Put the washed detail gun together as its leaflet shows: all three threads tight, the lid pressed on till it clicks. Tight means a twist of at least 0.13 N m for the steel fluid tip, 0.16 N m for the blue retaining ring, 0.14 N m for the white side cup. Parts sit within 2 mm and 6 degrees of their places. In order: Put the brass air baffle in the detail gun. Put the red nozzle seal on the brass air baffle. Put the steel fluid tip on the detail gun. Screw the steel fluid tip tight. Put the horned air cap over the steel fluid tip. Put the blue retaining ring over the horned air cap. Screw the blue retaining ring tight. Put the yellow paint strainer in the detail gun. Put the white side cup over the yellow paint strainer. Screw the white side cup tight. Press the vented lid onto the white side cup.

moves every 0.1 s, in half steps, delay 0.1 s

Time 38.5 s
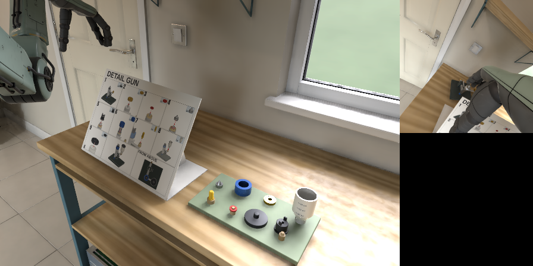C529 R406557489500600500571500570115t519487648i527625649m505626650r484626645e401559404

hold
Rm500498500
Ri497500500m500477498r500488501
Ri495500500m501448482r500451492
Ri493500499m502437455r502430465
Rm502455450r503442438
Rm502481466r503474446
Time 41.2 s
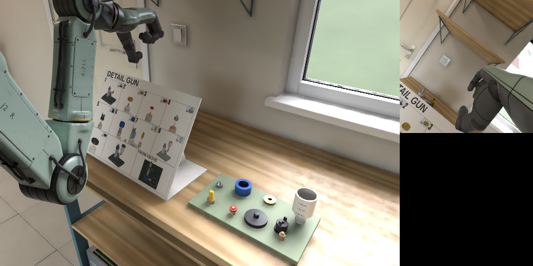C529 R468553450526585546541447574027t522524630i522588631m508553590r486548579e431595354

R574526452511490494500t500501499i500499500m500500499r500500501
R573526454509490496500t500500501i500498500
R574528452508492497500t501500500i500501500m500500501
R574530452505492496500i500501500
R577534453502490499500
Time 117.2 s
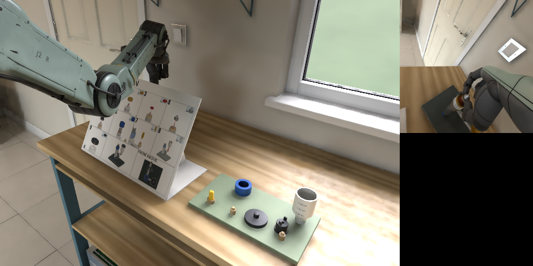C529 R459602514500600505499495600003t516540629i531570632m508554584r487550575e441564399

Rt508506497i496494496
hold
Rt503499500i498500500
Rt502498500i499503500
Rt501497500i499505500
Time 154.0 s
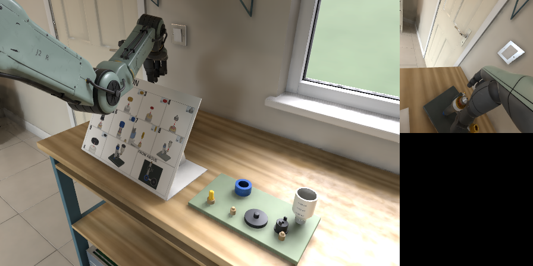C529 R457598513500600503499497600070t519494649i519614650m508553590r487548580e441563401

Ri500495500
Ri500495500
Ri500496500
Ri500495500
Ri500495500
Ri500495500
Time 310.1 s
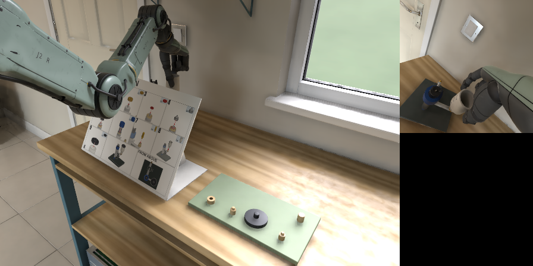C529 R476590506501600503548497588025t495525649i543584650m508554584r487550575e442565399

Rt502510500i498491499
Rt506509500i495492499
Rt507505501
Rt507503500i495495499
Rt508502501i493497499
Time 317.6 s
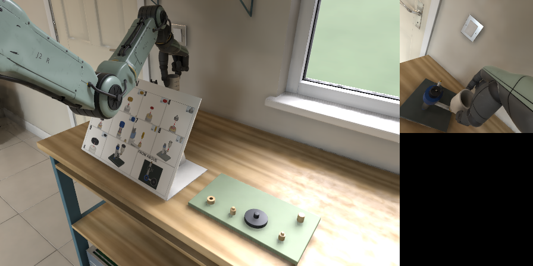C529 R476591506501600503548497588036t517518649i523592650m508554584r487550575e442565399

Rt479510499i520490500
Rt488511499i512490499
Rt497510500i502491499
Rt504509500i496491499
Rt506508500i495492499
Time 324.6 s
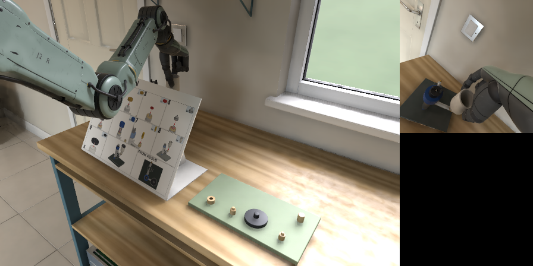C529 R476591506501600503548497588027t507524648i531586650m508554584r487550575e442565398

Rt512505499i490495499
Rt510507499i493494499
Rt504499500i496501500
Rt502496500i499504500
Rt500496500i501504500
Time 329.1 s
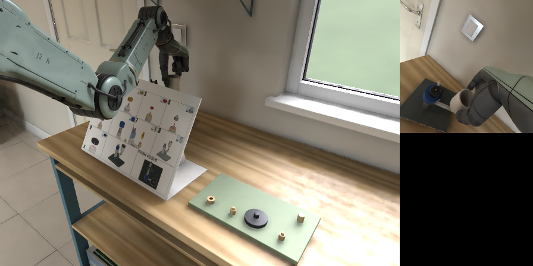C529 R476591506501600503548497588034t519519649i520591650m508554584r487550575e442565398

Rt481504500i517496500
Rt478509500i521491500
Rt484511499i515490500
Rt494510500i506491500
Rt502510500i498492499
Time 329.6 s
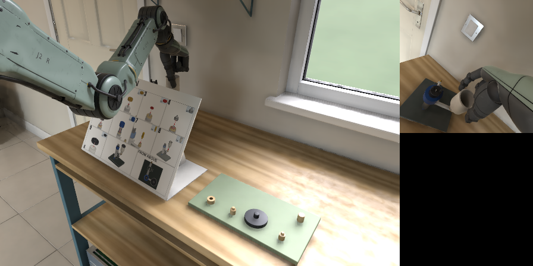C529 R476591506501600503548497588022t494527648i544582650m508554584r487550575e442565399

Rt506509500i495492499
Rt507507501
Rt508504501i495495499
R500500500t509502500i494496498
Rt510501500i491498499
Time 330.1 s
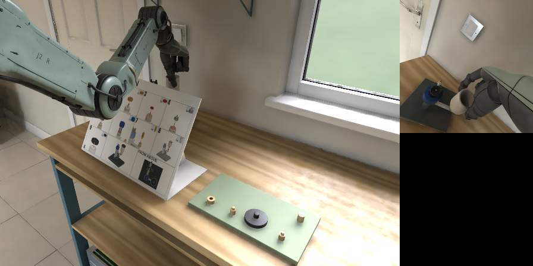C529 R476591506501600503548497588018t498530649i540580650m508554584r487550575e442565398

Rt512501499i489498498
Rt514501499i489498498
Rt514503499i489496499
Rt513505499i490495499
Rt511506499i493494499
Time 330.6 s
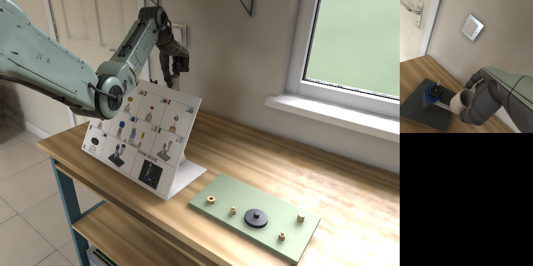C529 R476591506501600503548497588029t512522648i525587650m508554584r487550575e442565398

Rt506499500i496501500
Rt503497500i499504500
Rt501496500i500505500
Rt495498500i506503500
Rt485501500i515498500
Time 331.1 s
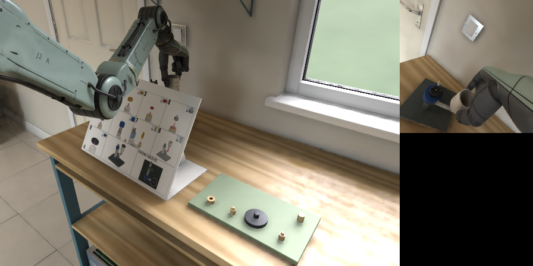C529 R476591506501600503548497588036t518518649i521592650m508554584r487550575e442565399

Rt478507500i521492500
Rt480511500i519490500
Rt489511500i509491500
Rt499510500i500491499
Rt505509500i495491499
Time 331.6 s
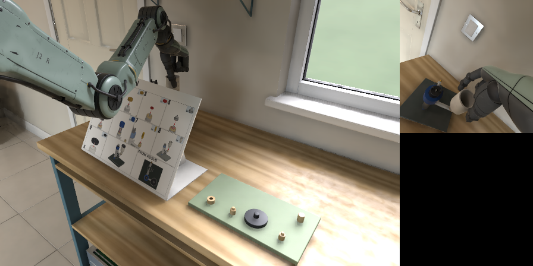C529 R476591506501600503548497588018t494530648i544580650m508554584r487550575e442565399

Rt507506501i495493499
Rt507504501i495495499
Rt508503501i494496499
Rt510502500i493497499
Rt512501499i491498498
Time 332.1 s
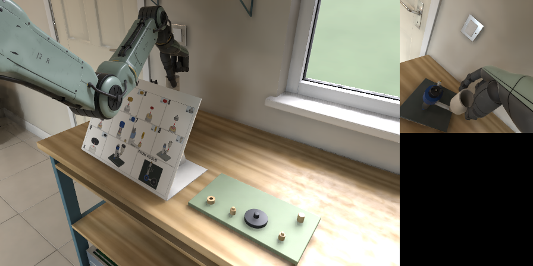C529 R476591506501600503548497588019t498530649i540581650m508554584r487550575e442565398

Rt513501499i489498498
Rt514502499i488497498
Rt514504499i490495499
Rt513506499i492494499
Rt508499500i494500500
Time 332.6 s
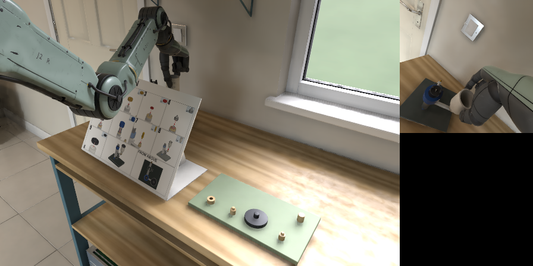C529 R476591506501600503548497588029t512523648i524587650m508554584r487550575e442565398

Rt506497500i496503500
Rt504496500i498505500
Rt499497500i503503500
R500502500t489500500i511500500
Rt480505500i519495500
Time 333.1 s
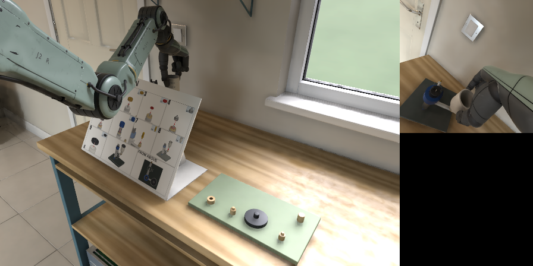C529 R476591506501600503548497588036t517518648i521592650m508554584r487550575e442565399

Rt478510500i521491500
Rt486510500i514490500
Rt496510500i504491500
Rt504510500i497491499
Rt506510500i495492498
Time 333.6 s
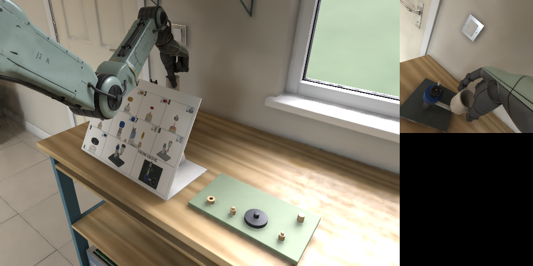C529 R476591506501600503548497588019t494529648i544580650m508554584r487550575e442565399

Rt507506501i495494499
Rt507503501i494496499
Rt509502500i493497499
Rt512501500i491498499
Rt515500500i490498499
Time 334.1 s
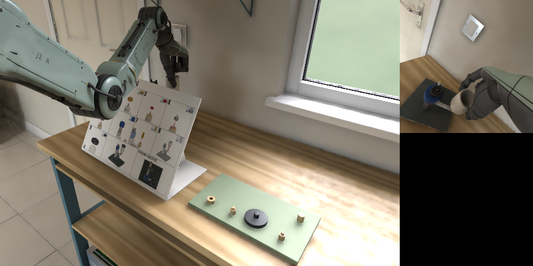C529 R476591506501600503548497588018t497531648i539581650m508554584r487550575e442565398

Rt517500500i489498498
Rt517502500i488497498
Rt516504500i489496499
Rt514505500i493494499
Rt510497500i496502500
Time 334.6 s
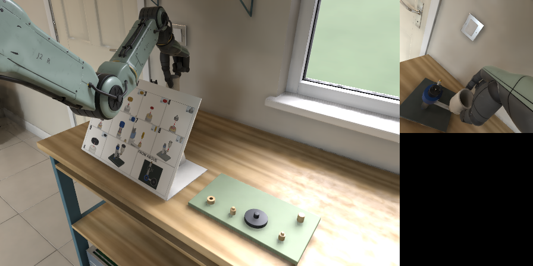C529 R477591506501600503548497588028t511524648i522587650m508554584r487550575e442565398

Rt508495500i499505500
Rt504495500
Rt493498500i507502500
Rt483502500i516497500
Rt478508500i522492500
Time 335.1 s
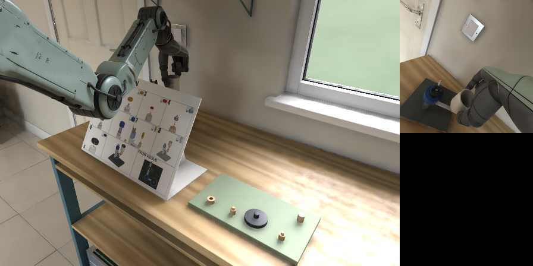C529 R476591506501600503548497588035t510518648i528591650m508554584r487550575e442565399

Rt482511500i518490500
Rt492511500i508491500
Rt501510500i499491499
Rt506510500i495491498
Rt507506501i495494499
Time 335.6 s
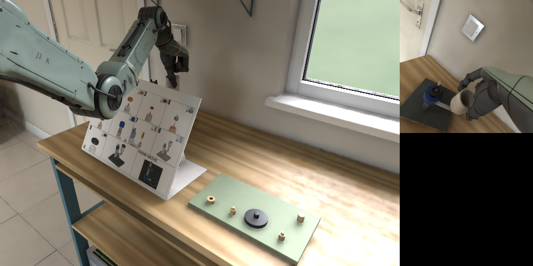C529 R476591506501600503548497588016t495531648i544579650m508554584r487550575e442565399

Ri495495499
Rt507503500i494496499
Rt509502500i493497499
Rt512501500i492498499
Rt513501500i491498498
Rt514501500i491497498
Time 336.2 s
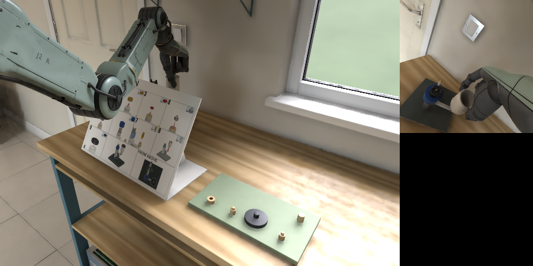C529 R476592506501600503548497588020t499529647i536583650m508554584r487550575e442565398

Rt515501501i492496499
Rt513503500i493496499
Rt508505500
Rt506501500i498498499
Rt504496501i500503500
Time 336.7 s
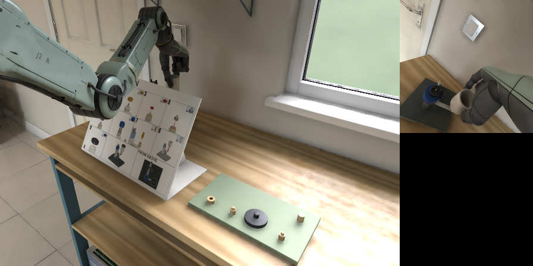C529 R476592506501600503548497588027t508524648i527587650m508554584r487550575e442565398

Rt503494501i500505500
Rt504495500i499504500
Rt504497500i496503500
Rt506499500i494501500
Rt506499500i494501500
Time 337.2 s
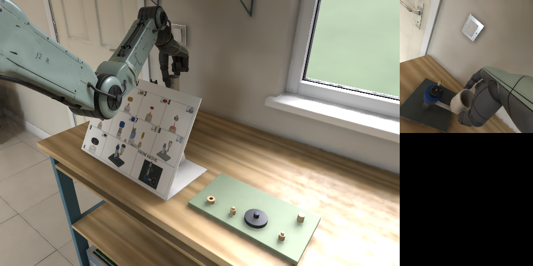C529 R476591506501600503548497588036t514518648i524592650m508554584r487550575e442565398

Rt499500500i501500500m500500501
Rt500501500i500501500m500499504r500499503
Rt502501500i499501500m499499505r500498504
Rt503499500i497502500
R500486500t502497500i498503500
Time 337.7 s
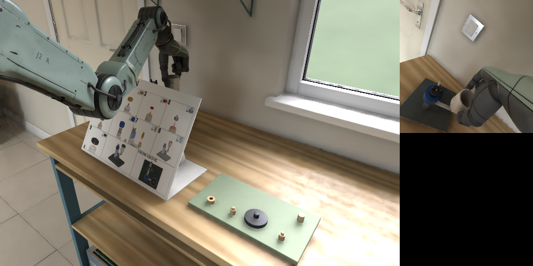C529 R476591506501600503548497588036t517518649i521593650m508553588r487549578e442565399

R500466500t501501500i500499500
R501450494503500498500t500506500i500495500
R505442486509502496500t500510500i500491500
R515446466514504492500t500511500i500489500
R528450444517504490500t501510500i501489500
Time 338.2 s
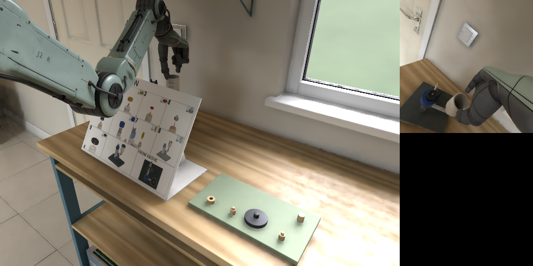C529 R477580504504600508549491587028t519524649i520589650m507553589r487548579e442567397

R541460427519504489500t500502500i500497500
R555470417520506487500t500498500i500499500
R563482411520508487500t500501500i500498500
R569492412520508487500t501500500i500499500
R573498414519506486500t501506499i501494499m500500499r500500499
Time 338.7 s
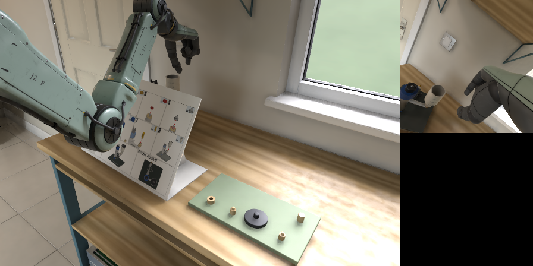C529 R489571486515596525551471581020t519528649i520582650m507553589r487548579e444579383

R575504417519506486500t500501500i500498500m500500501r500500501
R578510420519508486500r500500501
R579514422518508487500t500504499i500496499m500500499r500500499
R579518422516508488500t500502500i499500500m501500500r500501500
R577522423516508488500m500500501
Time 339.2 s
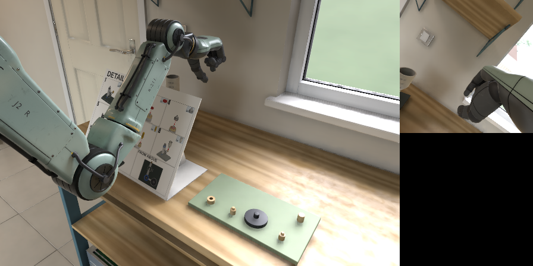C529 R510572464529587541550450570015t520532648i521579650m508553589r487548580e444591361

R574524422513510490500m500500501r500500501
R571528420510510493500i500501500
R567534418505508496500
R560536416500508500500
R553538414495510504500
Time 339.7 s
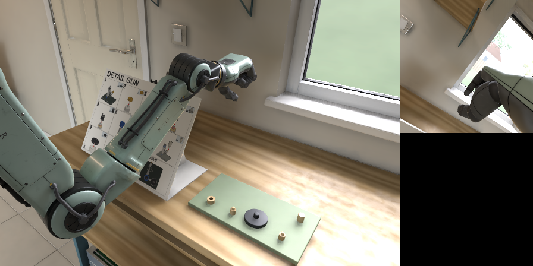C529 R532579440539580547552439560014t520533648i520580650m508553589r487548580e442596342

R545542412490510507500
R535544409487508510500
R525546409486508511500
R517550408485508514500
R508552407482508516500
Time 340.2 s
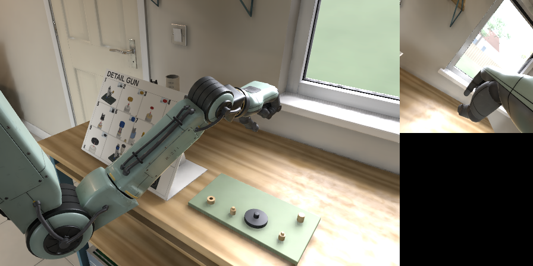C529 R542592415535587536561450561014t520533648i520580650m508553589r487548580e440598335

R501554410481508519500
R493556413481508519500
R489562418481508519500
R486572424480508520500
R486574438478506521500
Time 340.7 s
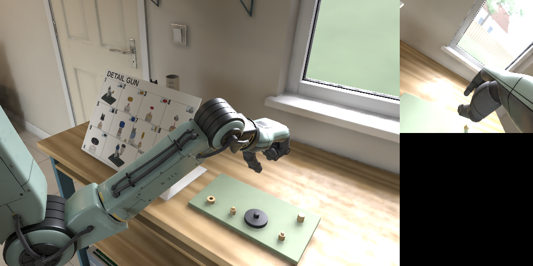C529 R540607392523595521571469563014t520533649i520580650m508553589r487548580e436599330

R491568462478506524500
R497554482481506521500
R500532497486504518500
R503514500491504512500
R502504499494502505500
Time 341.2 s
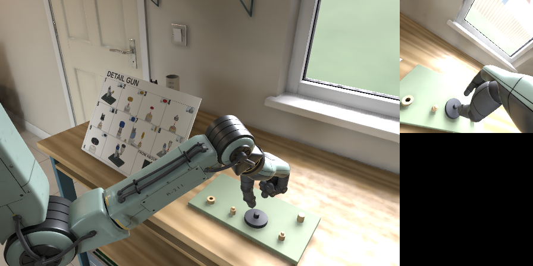C529 R538623382504600504578494562014t520533649i520580650m508553589r487548580e438598331

R498500501
hold
hold
hold
R500518500
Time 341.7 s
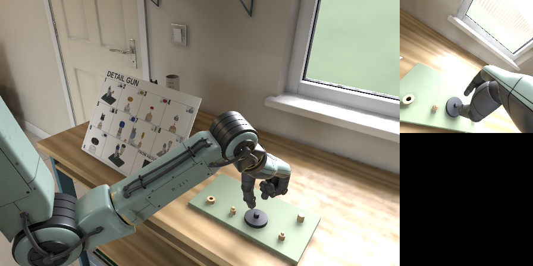C529 R538623382502600501579497561014t520533649i520580650m508553589r487548580e440598331

R500536500
R500538500
R500532500
R500530500502500499500
R500528500
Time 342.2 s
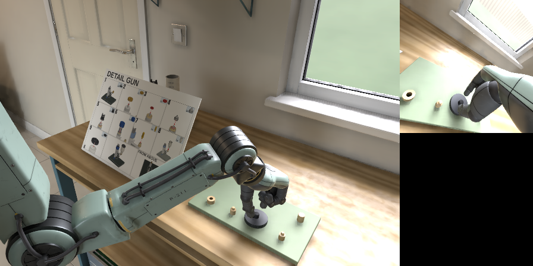C529 R538632382502600501579498561014t520533649i520580650m508553589r487548580e438599331

R500516500
R500504500
hold
Rt499503500i500497500
Rt499504500i500495500
Rt499504500
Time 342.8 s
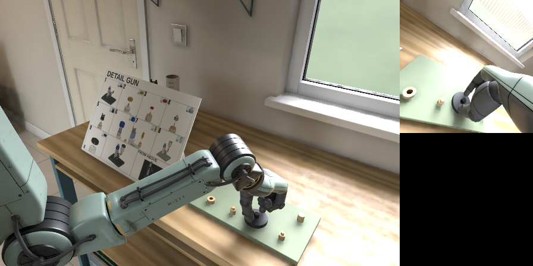C529 R538635382502600502579497561012t520534649i521577650m508553589r487548580e437599330

Rt500504500i501495500
Rt500504500i500495500
Rt500504500i500497500
Rt500505500i500500499
Rt500505500
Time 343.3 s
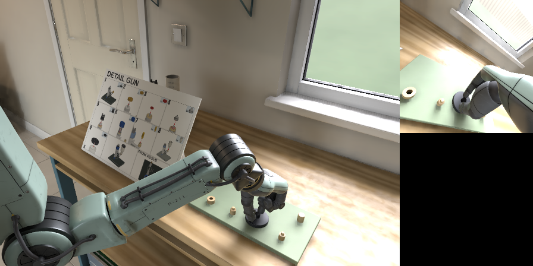C529 R538634382502600502579497561005t519539649i521573651m508553589r487548580e437599330

Rt500506500i500501500
Rt500506499i500501500
Rt500506499
Rt500505500
Rt500500499
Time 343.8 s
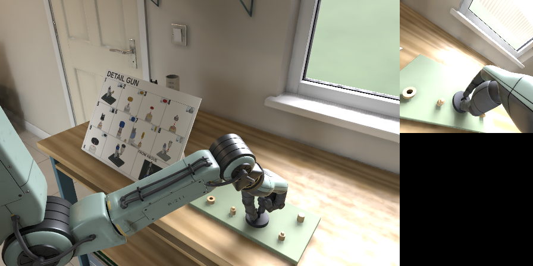C529 R538635382502600502579497561000t519546649i521576650m508553590r487548580e437599330

Rt501504498i501493498m500500499r500500499
Rt501509496i502487496m500500496r500500496
Rt501514496i502485496
Rt501513496m500500496r500500496
Rm500500496r500500497
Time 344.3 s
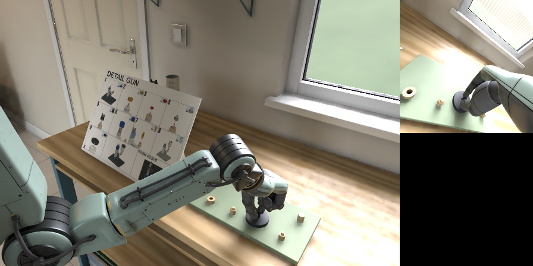C529 R538635382502600502579497561000t519546648i521573650m508553585r487549576e437599330

Rm500500496r500500497
Rm500500496r500500497
Rm500500496r500501497
R500488500502500499500
R500466500502498496500m500500497r500501497
